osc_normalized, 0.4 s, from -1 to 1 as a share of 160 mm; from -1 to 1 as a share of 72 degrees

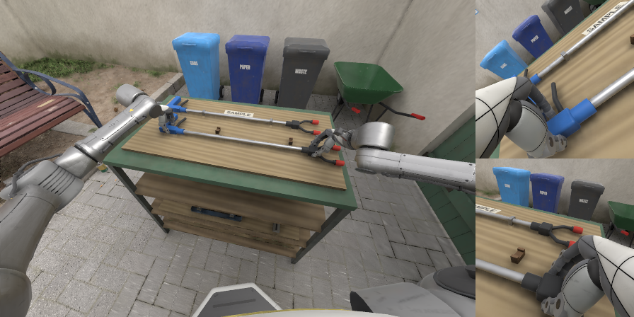R 602 -384 885, 16 41 -90, 94 -35 1, 33, tips 14 23 134, 25 73 136, 8 73 135, -11 47 60. L 820 231 886, 1 1 -100, -93 36 -1, 14, tips 15 -30 134, 16 -71 135, 7 -48 68, -11 -47 60. Base. Camera 135 -10 1372, 68 -8 -73, -12 -99 0

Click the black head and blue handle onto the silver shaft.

[0.012, 0.029, 0.001, 0.000, 0.000, 0.000, 0.65, -0.013, -0.007, 0.006, 0.000, 0.000, 0.000, 0.000, 0.000, 0.000, 0.000, 0.000, 0.000, -0.012, -0.026, -0.004, 0.000, 0.000, 0.000, 1.00, 0.031, -0.004, 0.000, 0.000, -0.010, 0.011, 0.000, 0.000, 0.000, 0.000, 0.000, 0.000, 0.000, 0.000, 0.000]
